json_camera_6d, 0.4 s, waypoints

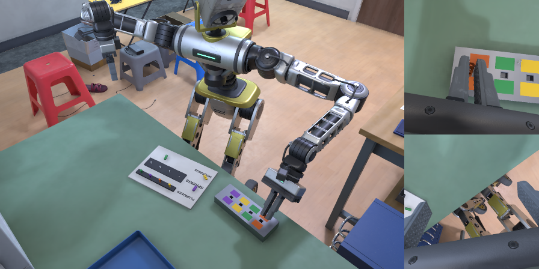R -325 -240 1175, 0 73 68, -31 -65 70, 110. L 187 228 935, -45 88 15, -64 -43 64, 8. Base. Camera 879, -1 -73 -68
{"right": {"position": [-0.325, -0.240, 1.175], "rotation": [-0.951, 0.214, -0.224, -0.309, -0.646, 0.698], "gripper": 0.110}, "left": {"position": [0.187, 0.228, 0.935], "rotation": [-0.630, -0.191, -0.753, -0.636, -0.429, 0.641], "gripper": 0.008}, "base": [0.000, 0.000, 0.000]}

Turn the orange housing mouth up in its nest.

{"right": {"position": [-0.325, -0.240, 1.175], "rotation": [-0.951, 0.214, -0.224, -0.309, -0.646, 0.698], "gripper": 0.110}, "left": {"position": [0.185, 0.225, 0.941], "rotation": [-0.418, -0.420, -0.805, -0.674, -0.450, 0.585], "gripper": 0.007}, "base": [0.000, 0.000, 0.000]}
